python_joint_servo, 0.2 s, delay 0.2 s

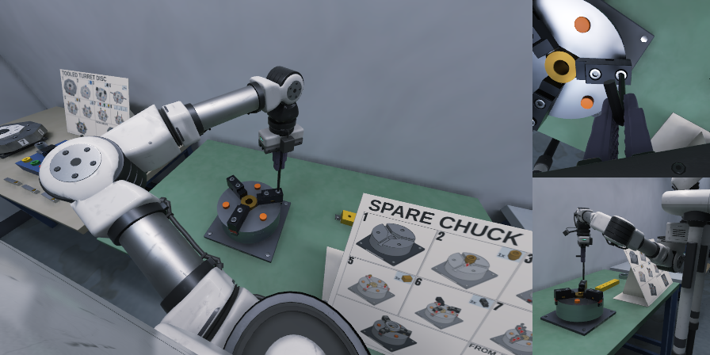R joints -79 111 75 110 65 96 99, 647 139 265, 0 0 -100, 71 -70 0, 8. Torso joints 668. Base. Camera 247 29 613, 67 25 -70, 35 -94 0
arm.servo_j([-1.377, 1.935, 1.303, 1.926, 1.137, 1.674, 1.729])
arm.gripper.move(0.008)
torso.move(0.668)
base.move(0.000, 0.000, 0.000)

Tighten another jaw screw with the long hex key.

arm.servo_j([-1.391, 1.954, 1.310, 1.935, 1.123, 1.662, 0.776])
arm.gripper.move(0.000)
